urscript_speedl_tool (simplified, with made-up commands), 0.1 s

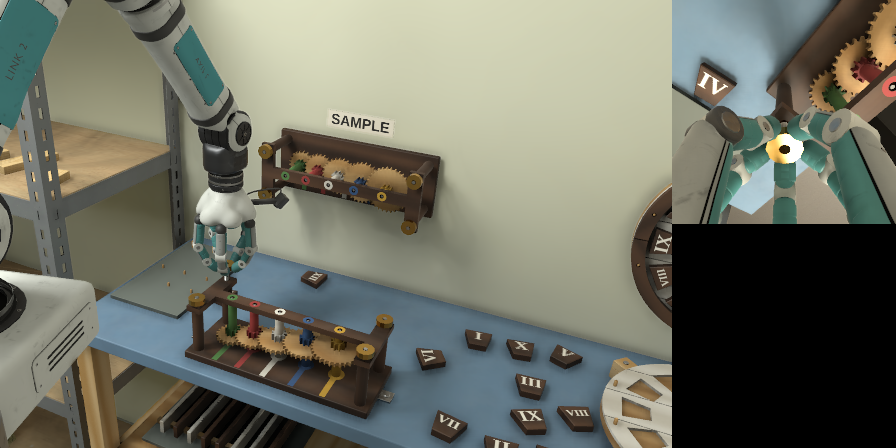R -167 544 962, -1 100 0, -61 0 -79, 22, tips 0 -18 146, 17 -5 146, 12 16 147, -11 16 147, -18 -5 146. Base. Camera 688, 3 43 90, 100 -6 0

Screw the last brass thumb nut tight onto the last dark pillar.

speedl(in_tool([-0.005, 0.001, 0.026, 0.00, 0.00, 0.00]), a=5)
rq_move(244)
set_thumb([0.000, 0.000, 0.000])
set_index([0.000, 0.000, 0.000])
set_middle([0.000, 0.000, 0.000])
set_ring([0.000, 0.000, 0.000])
set_little([0.000, 0.000, 0.000])
set_base([0.000, 0.000, 0.00])
